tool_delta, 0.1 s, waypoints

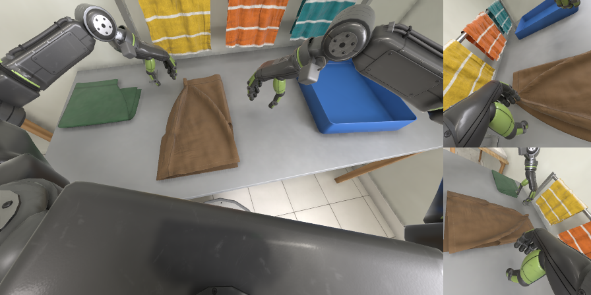R 123 335 341, 0 100 -1, -82 1 57, 47, tips 15 16 124, 21 78 125, 4 77 125, -13 78 121, -27 80 109. L -208 373 486, 0 100 0, -77 0 -64, 46, tips 15 -16 124, 21 -77 125, 4 -78 125, -13 -78 122, -27 -80 109. Base. Head 10 62. Camera 505, 0 88 47, 100 0 0

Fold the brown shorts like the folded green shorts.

R500500500500500500501t500500500i500500500m500500500r500501500l500500500 L525508511499501515501t500500500i500500500r500500500l500500500 B500500500
